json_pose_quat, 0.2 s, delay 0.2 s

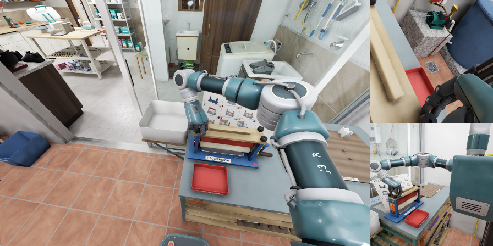R 513 5 201, 0 0 -100, -83 -56 -1, 21, tips 13 27 125, 24 62 125, 7 65 125, -10 43 56, -22 42 51. Base. Camera 134 10 633, 69 10 -72, 14 -99 0
{"arm": {"position": [0.513, 0.005, 0.201], "rotation": [0.003, -0.884, 0.468, -0.001], "gripper": 0.021, "thumb": [0.013, 0.027, 0.125], "index": [0.024, 0.062, 0.125], "middle": [0.007, 0.065, 0.125], "ring": [-0.010, 0.043, 0.056], "little": [-0.022, 0.042, 0.051]}, "base": [0.000, 0.000, 0.000]}

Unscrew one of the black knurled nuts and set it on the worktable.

{"arm": {"position": [0.514, 0.004, 0.201], "rotation": [0.003, -0.620, 0.785, 0.005], "gripper": 0.031, "thumb": [0.015, 0.024, 0.125], "index": [0.024, 0.069, 0.126], "middle": [0.007, 0.069, 0.125], "ring": [-0.010, 0.042, 0.060], "little": [-0.021, 0.039, 0.054]}}
